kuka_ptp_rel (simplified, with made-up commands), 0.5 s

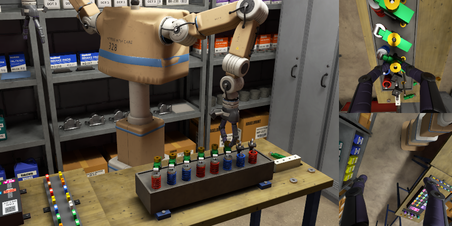R joints -12 146 32 110 -72 53 52, 311 -354 1334, 0 0 -100, 0 100 0, 126, tips 0 -74 146, 0 74 147. L joints 20 116 -86 126 -24 -8 160, 67 537 996, 0 0 -100, -44 -90 0, 23, tips 0 20 146, 0 -19 147. Torso joints 672. Base. Camera 1167 1137 1582, -73 -59 -35, -63 78 0

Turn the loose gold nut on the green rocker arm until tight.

L: PTP_REL {A1 -2.68, A2 0.11, A3 1.29, A4 0.28, A5 1.54, A6 -0.34, A7 -35.07}
L: GRIP(4.2)
L: SET_thumb({thumb_x 0.0, thumb_y -14.0, thumb_z -6.9})
L: SET_index({index_x 0.0, index_y 20.4, index_z -10.5})
